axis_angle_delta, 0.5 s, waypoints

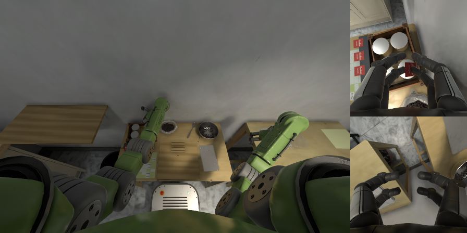R 367 -494 189, 0 0 -100, 43 90 0, 34, tips 18 -25 131, 18 25 131, -18 25 130, -18 -25 130. L 584 220 111, 5 57 -82, 97 -21 -8, 10, tips 18 13 146, 18 -13 147, -18 -13 146, -18 13 147. Base. Head 0 55. Camera 105 -2 858, 57 0 -82, 0 -100 0

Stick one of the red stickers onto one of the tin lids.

right position: 0.1 0.0 0.0; gripper: 3.4; index: 0.0 0.0 0.0; middle: 0.0 0.0 0.0; ring: 0.0 0.0 0.0
left position: -0.4 0.1 -1.8; gripper: 1.3; thumb: 0.0 0.2 0.0; index: 0.0 -0.3 0.0; middle: 0.0 -0.3 0.0; ring: 0.0 0.2 0.0
base: 0.0 0.0 0.0
